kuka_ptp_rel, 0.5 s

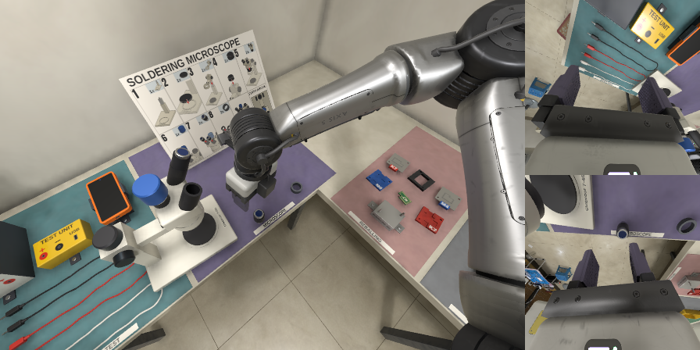R joints 115 32 -114 120 -73 65 55, 421 -89 158, -3 11 -99, 41 -90 -12, 50. L joints 104 73 -86 101 97 -106 63, 460 460 254, 0 0 -100, 56 -83 0, 94. Torso joints 223. Base. Camera 222 -28 576, 48 -22 -85, -42 -91 0

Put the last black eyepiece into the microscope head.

R: PTP_REL {A1 -4.65, A2 -3.48, A3 -7.04, A4 1.90, A5 -11.47, A6 -2.46, A7 3.42}
L: PTP_REL {A1 0.04, A2 -0.03, A3 0.02, A4 -0.07, A5 0.01, A6 -0.06, A7 -0.03}
